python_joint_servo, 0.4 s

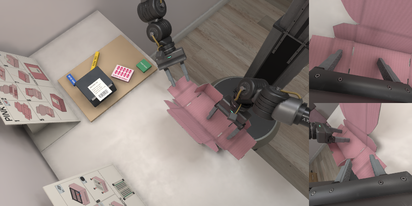R joints 34 51 -77 97 -24 5 60, 417 -187 77, 18 75 -63, 82 -47 -32, 49. L joints 37 15 -90 92 -30 -74 118, 424 39 17, 49 -2 -87, -3 -100 0, 96. Torso joints 929. Base. Camera 742 107 864, -22 -34 -91, -74 67 -7
right.servo_j([0.589, 0.898, -1.346, 1.691, -0.423, 0.086, 1.040])
right.gripper.move(0.049)
left.servo_j([0.650, 0.259, -1.572, 1.611, -0.527, -1.300, 2.056])
left.gripper.move(0.096)
torso.move(0.929)
base.move(0.000, 0.000, 0.000)

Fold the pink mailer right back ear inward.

right.servo_j([0.764, 0.744, -1.485, 1.375, -0.543, 0.327, 0.532])
right.gripper.move(0.062)
left.servo_j([0.654, 0.256, -1.587, 1.589, -0.518, -1.271, 2.053])
